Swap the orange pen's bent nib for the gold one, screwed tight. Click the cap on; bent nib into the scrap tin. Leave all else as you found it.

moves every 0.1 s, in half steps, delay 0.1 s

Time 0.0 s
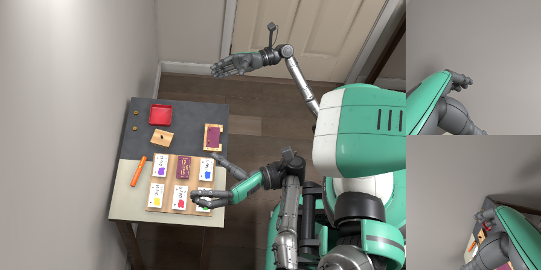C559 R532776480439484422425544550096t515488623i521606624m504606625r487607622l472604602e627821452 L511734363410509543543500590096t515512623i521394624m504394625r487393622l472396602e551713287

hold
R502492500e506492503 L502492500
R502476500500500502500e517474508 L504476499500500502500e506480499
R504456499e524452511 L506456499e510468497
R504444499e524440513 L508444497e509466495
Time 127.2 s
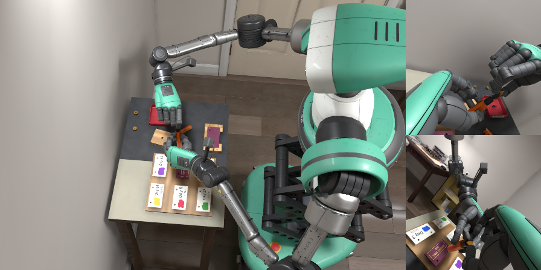C559 R490782428510587453530452418011t518528607i518565608m507544574r490540566l479539560e550755504 L491793422494547588600500507010t516469626i524443626m505444626r490457557l479461554e566776311

hold
R500502502501516492500t500504500i500497500
R501506506500528484500t500505500i501495500
R503504506500524488500
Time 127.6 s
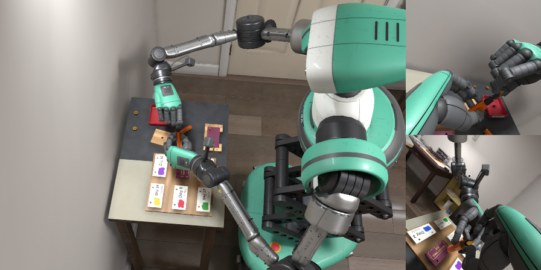C559 R490783429510587452523451416009t518530607i518564608m507544574r490540566l479539560e552756506 L491793422494547588600500507010t516469626i524443626m505444626r490457557l479461554e566776311

R500500502499510496500t500503500i501495500
Ri500495500
R500500500500502498500t500502500i500495500
R502500500503516490500t500502500i500495500e511496519
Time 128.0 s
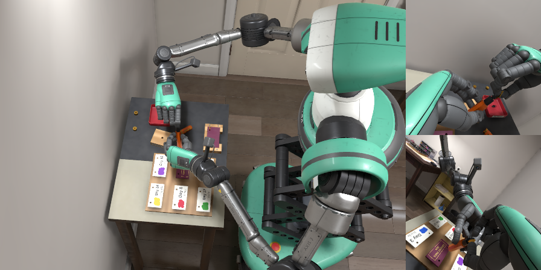C559 R490783429510587451514450414001t518534607i518557608m507544574r490540566l479539560e554756508 L491793422494547588600500507010t516469626i524443626m505444626r490457557l479461554e566776311

R500500502503536479500t500503500i501495500
R501500504506560467500t500503500i501495500
R501500504508576458500t500500499i500498499
R502502502510582454500t501503497i501497497m500500498r500500498l500500499e546462556
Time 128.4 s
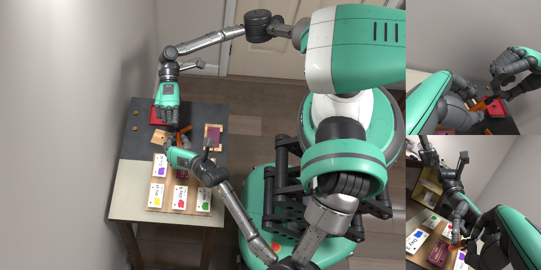C559 R490783429510587451478454414000t517535608i519554609m507544574r490540566l479539560e561754517 L491793422494547588600500507010t516469626i524443626m505444626r490457557l479461554e566777311

R500500502508582455500t501506495i501494495m500500497r500500497l500500497
R500498502507574459500m500500497e518436540
R502500502507566463500t501507497i501493497m500500497r500500497
R502500502507560465500m500500497r500500497l501501498
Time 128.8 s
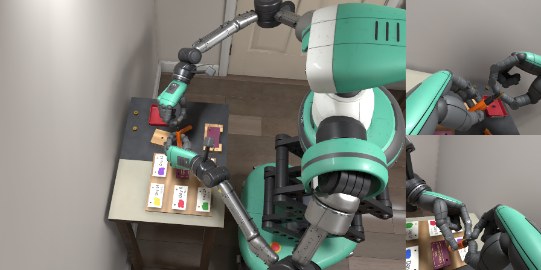C559 R490784430511587452421478443000t518536606i519554608m507544571r490540563l479539557e565743525 L491793422494547588600500506010t516469626i524443626m505444626r490457557l479461554e566777311

R504498501507560465500m500500497l501501498
R504500501507560465500i501493496m500500497r500500497l501501498e488478498
R502500500507564463500m500500497l500500498
R502500500510574458500m500500497r500500497l500500498
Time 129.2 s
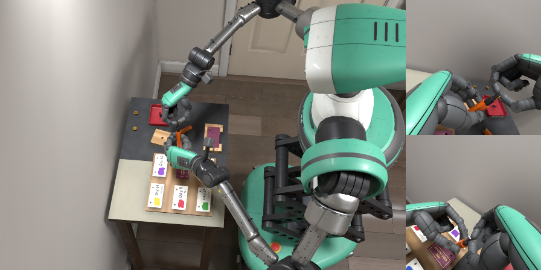C559 R491784430511587451403499477000t518536606i519554608m507544567r491540560l479540555e563738525 L491792422494547588600500506010t515469626i524443626m505444626r490457557l479461554e566777311

R502500500512582452500
R502500498511586450500m500500497r499501498l500501498e443492453
R502500498511588450500
R504498497511588450500
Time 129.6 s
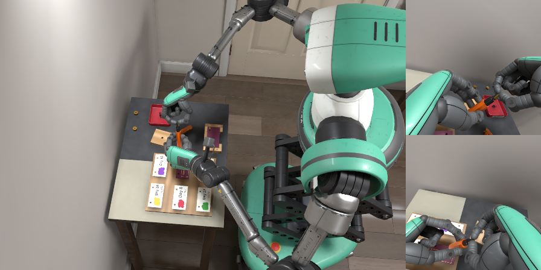C559 R491784430510586451411530535000t518536606i519554608m507544564r490541557l479541552e553737516 L491792422494547588600500507010t515469626i524443626m505444626r490457557l479461554e566776311

R504500497511586450500m500501499r500501499l500501499e440492431
R504498497511586448500
R504498497511582450500
R503498495509566460500r500502499
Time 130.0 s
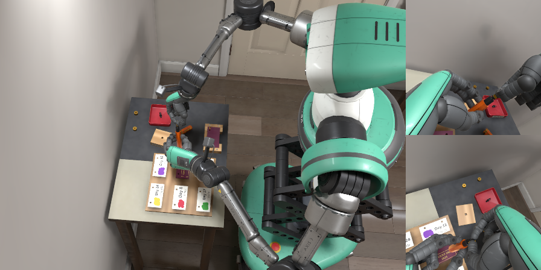C559 R491784430509587451463549579000t518536606i519553608m507545562r490542556l478542551e542736503 L491792422494547588600500507010t516469626i524443626m505444626r490457557l479461554e566776311

R503498495506546473500
R502498498502522486500t501506497
R502498498499506494500t501503498i501495497
Rt501502499i501497498m500500501r500500501
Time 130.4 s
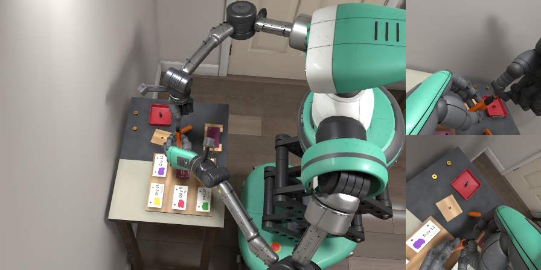C559 R492783430510587451495549587000t518536606i519554608m507545562r490543556l478542551e539737498 L491792422494547588600500507010t516469626i524443626m505444626r490457557l479461554e566776311

Rm500499502r500499502l501499501
R500500500500500500500t500503499m500499503l501499502
hold
Rt500501499i500499499m500501500l500501500
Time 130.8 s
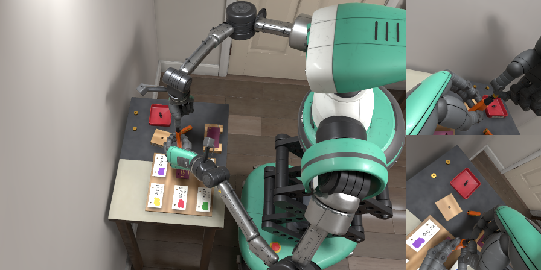C559 R492783430510587451495549587000t518535606i519554608m507544565r490542558l479541553e539737498 L491793422494547588600500507010t516469626i524443626m505444626r490457557l479461554e566776311

Rt501500500i499500500m500501498r500501499l500501499
Rt500499500i500501500
Rt500498500i500502500l500500499
Rt500497500i500503500
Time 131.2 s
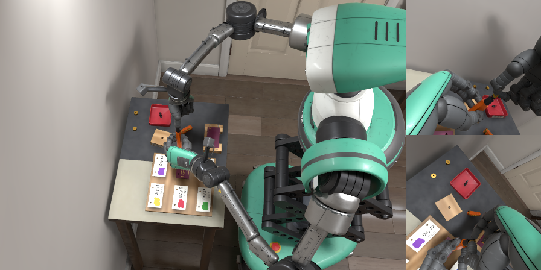C559 R492783430510587451495549587001t518534606i519555608m507545563r490543557l478542552e539737498 L491793422494547588600500507010t516469626i524443626m505444626r490457557l479461554e566776311

Rt500496500i499504500
Rt500493501i499510500m500499505r500499502l500498503
Rt500496500m500500506r500497504l500499503
Rm499500506r500499503l500499503
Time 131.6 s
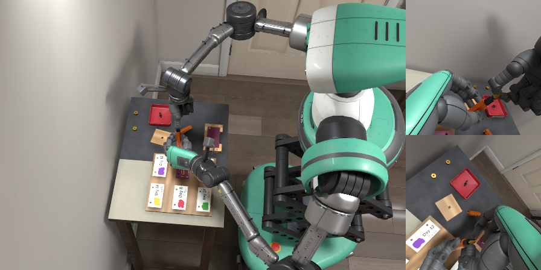C559 R492783430510587451495549587011t518528607i518564608m507544567r490542559l478541553e539737498 L491792422494547588600500507010t516469626i524443626m505444626r490457557l479461554e566776311

Rt500501500m499500506r500497504
R500500500499486506500r500498504l501498504e504492512
R500500500496468519500m500499504
R500500502492442533500r500500502
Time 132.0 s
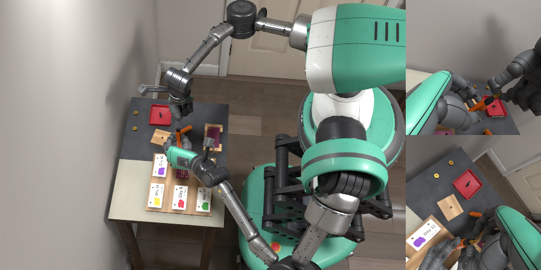C559 R491784429510587451477550584011t518528607i518566608m506544574r490539564l479539558e540736500 L491793422494547588600500507010t516469626i524443626m505444626r490457557l479461554e566776311

R500500502490422544500r500501501l500500502
R501500504489410550500r500501501
R498500502489406552500r500501501e560504573
R498500500487406554500r500500502
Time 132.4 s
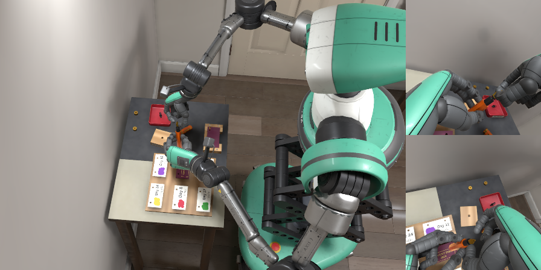C559 R491784430511587452418535545011t518528607i518566608m506543574r490540565l478539559e550737514 L491792422494547588600500507010t516469626i524443626m505444626r490457557l479461554e566776311

R498500500487406554500
R498498500487408554500e562506552
R498498500487410552500
R498498500488418548500e534494526
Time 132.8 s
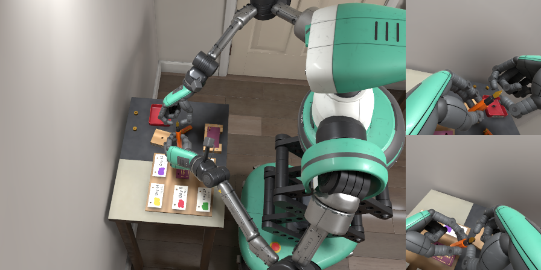C559 R491784430511587452402501480011t518528607i518566608m506543574r491540566l478539559e562738524 L491793422494547588600500507010t516469626i524443626m505444626r490457557l479461554e566776311

R496498503489432540500
R494496503491442536500
R496500501492442533500
R496500499493440535500e502560484
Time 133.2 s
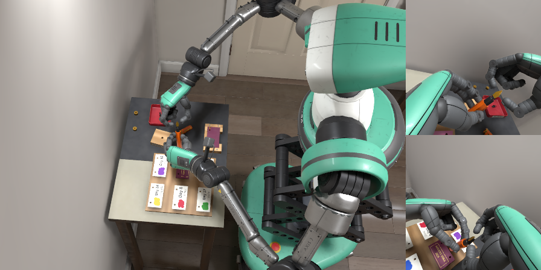C559 R490784430511587452420479444011t518528607i518566608m506543574r491540566l479539559e565740525 L491792422494547588600500507010t516469626i524443626m505444626r490457557l479461554e566776311

R497500496491438536500e500584470
R500500498491432540500e492590455
R500498498490420546500
R502500498490418548500
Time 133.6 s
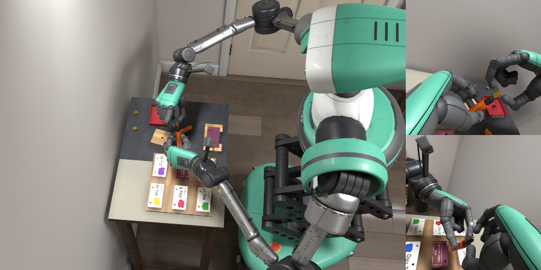C559 R490784429511587452464458417011t518528607i518566608m506543574r491540566l479539559e562756517 L491792422494547588600500507010t516469626i524443626m505444626r490457557l479461554e566776311

R501498496491432540500
R502498498496454527500
R502498500498478512500
R500498500
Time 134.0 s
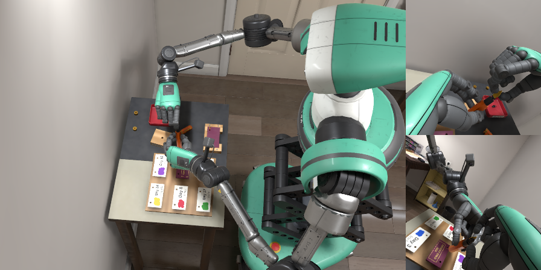C559 R490783429510586451505450414011t518528607i518566608m506543574r491540566l479539559e556758509 L491792422494547588600500507010t516469626i524443626m505444626r490457557l479461554e566776311

hold
R500500500502500500500
R500500500501496504500t500505500i500495500
R502500500499488510500
R502500498500486512500i500495500
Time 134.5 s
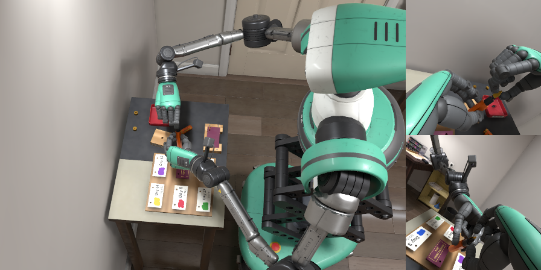C559 R490783429509587451510450414006t518532607i518562608m506543574r491540566l479539559e555758508 L491793422494547588600500507010t516469626i524443626m505444626r490457557l479461554e566776311

R500500500501490508500i501495500
Ri501495500
Rt500501500i501495500
R500498500499508496500t499503500i500495500
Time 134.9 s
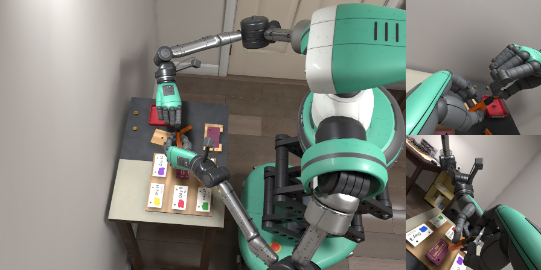C559 R490783429508587452515451414002t518534607i519558608m506543574r491540566l478539559e554758507 L491793422494547588600500507010t516469626i524443626m505444626r490457557l479461554e566776311

R500498500502524486500t500503500i500495500
R500500502504546473500t500504499i500495499e533496538
R501502504507568463500t500499499i500498499
R501502504506580457500t501502497i501496497m500500499r500501499
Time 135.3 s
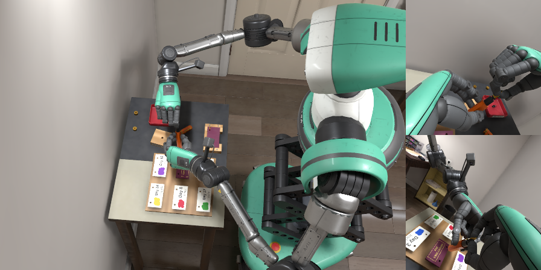C559 R490783429509587452489453412000t517536607i519554609m506543574r491540566l478539559e560757514 L491793422494547588600500507010t516469626i524443626m505444626r490457557l479461554e566776311

R502500502506580457500t501505497i502494496m500500497r500500497l501500497e542464555
R502500502507576459500t501507497i502493496
R502500502505570461500m500500497r500500497e515444536
R502500502505564463500i500492496m500500497r500500497l501501497
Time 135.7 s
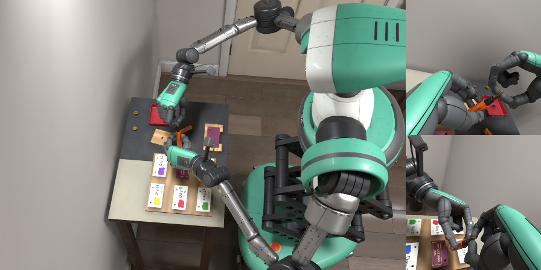C559 R490784430509587452432470433000t518536606i520554608m506543571r491540564l479539557e567749524 L491792422494547588600500506010t515469626i524443626m505444626r490457557l479461554e566776311

R504500501505562465500m500500497
R506500501507564463500m500500497r499500497e492476503
R504498499507568461500m500500497r499500497l500500498
R502498500508576458500
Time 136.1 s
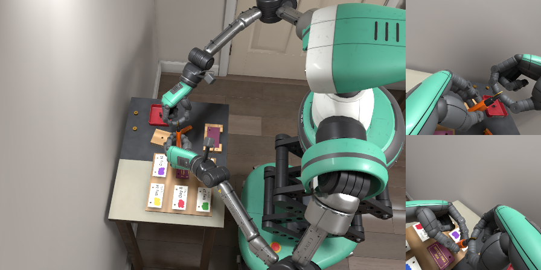C559 R491784430509587452403498478000t518536606i519553608m506544567r490540560l479540554e565743525 L491792422494547588600500506010t514469626i524444626m505444626r490457557l479461554e566776311

R502500500510584454500m500500497r500501497l500500498
R502500500509586450500e444498457
R502500500509588450500
R502500500509588450500m500501498r500501499l500501499
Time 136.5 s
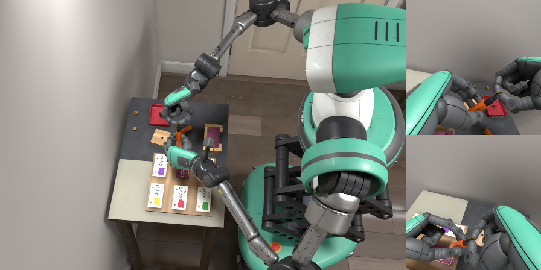C559 R491784430509587451408526530000t518536606i519553608m506544565r490540557l479540552e555743517 L491793422494547588600500507010t515469626i524443626m505444626r490457557l479461554e566776311

R504498497509588450500
R504498497511586448500e440492427
R504498497511584448500r499501499l500501499
R503498495508572456500e458482443
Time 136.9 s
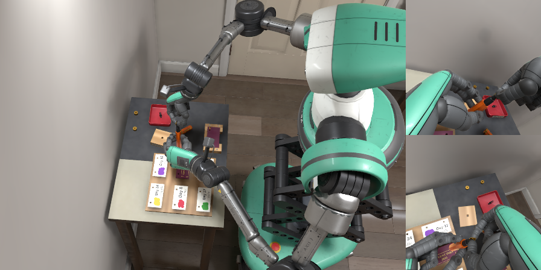C559 R492784430508587451465548580000t518536606i519553609m506545563r490541557l478541551e544743503 L491792422494547588600500507010t515468626i524443626m505444626r490457557l479461554e566776311

R503498495506556467500e471470462
R502498500504532481500i502493495r500502500
R502498500501512492500
R502500500
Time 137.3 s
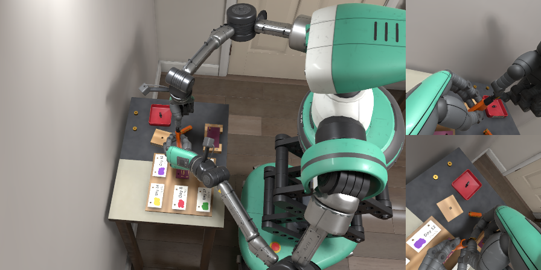C559 R492784430508587451495549587000t518536606i520553608m506545563r490543556l478542550e540739498 L491792422494547588600500507010t515468626i524443626m505444626r490457557l479461554e566776311

hold
hold
Rt500502499i500497498
Rt500499500i500501500
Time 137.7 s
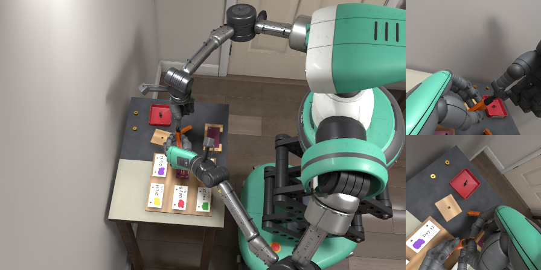C559 R492784430509587451495549587000t518536606i521553608m506545563r490543556l478542550e540739498 L491792422494547588600500507010t515468626i524443626m505444626r490457557l479461554e566776311

hold
Rt500498500i500502500
Rt500497500i500502500
Rt500495501i500505500m500500501
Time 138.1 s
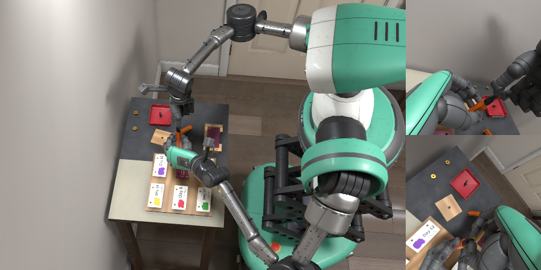C559 R492784430509587451495549587002t518533606i521556609m506545563r490543556l478542550e540739498 L491792422494547588600500507010t515469626i524443626m505444626r490457557l479461554e566776311

Rt499492500i498511499m500499505r500499502l500499501
Rt499495500m500500506r500497504l501498505
Rt500499500i498506500m500500506r500498507l500498504
Rt500501500i498501500m500500506r500500505l501499506
